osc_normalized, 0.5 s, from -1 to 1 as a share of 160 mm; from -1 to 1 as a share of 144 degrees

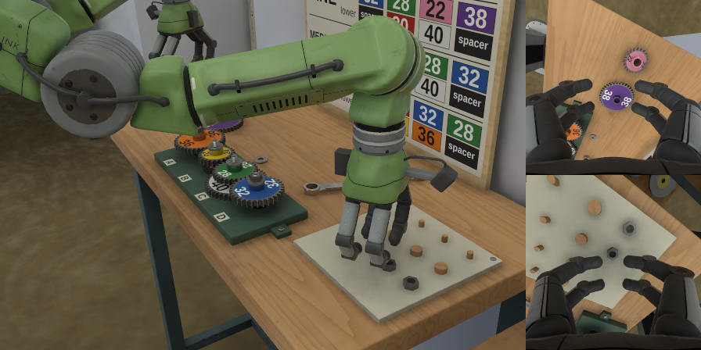R 477 -394 31, 0 0 -100, -85 -53 0, 26, tips 18 -21 131, 18 21 131, -18 20 130, -18 -20 130. L 479 239 106, 0 0 -100, 93 36 0, 55, tips 18 35 135, 18 -36 135, -18 -35 135, -18 35 135. Base. Camera 92 -864 466, 39 79 -47, 88 -47 -7

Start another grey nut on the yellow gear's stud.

[-0.001, -0.005, -0.137, 0.000, 0.000, 0.013, 0.59, 0.000, 0.000, 0.000, 0.000, 0.000, 0.000, 0.000, 0.000, 0.000, 0.000, 0.000, 0.000, 0.000, 0.000, 0.000, 0.000, 0.000, 0.000, 0.13, 0.000, 0.000, 0.000, 0.000, 0.000, 0.000, 0.000, 0.000, 0.000, 0.000, 0.000, 0.000, 0.000, 0.000, 0.000]
